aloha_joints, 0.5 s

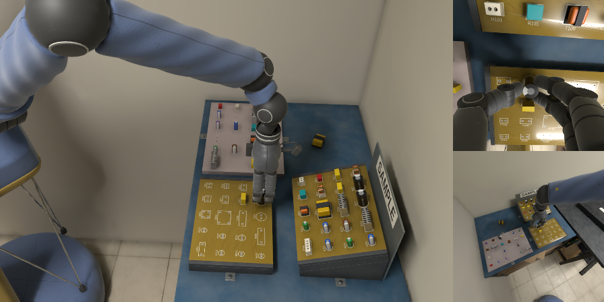R joints -1 133 -31 108 -49 31 -112, 466 -790 57, -3 -1 -100, -77 -64 3, 15, tips 0 -19 176, 15 18 178, -15 18 178. Torso joints 548. Base. Camera -195 -1270 928, 55 50 -67, 68 -73 0
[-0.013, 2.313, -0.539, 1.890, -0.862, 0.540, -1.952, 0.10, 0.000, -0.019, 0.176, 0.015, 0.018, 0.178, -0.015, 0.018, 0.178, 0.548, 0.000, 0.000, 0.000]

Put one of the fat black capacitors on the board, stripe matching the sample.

[-0.012, 2.312, -0.540, 1.892, -0.861, 0.537, -1.951, 0.13, 0.000, -0.022, 0.177, 0.015, 0.021, 0.178, -0.015, 0.021, 0.178, 0.548, 0.000, 0.000, 0.000]
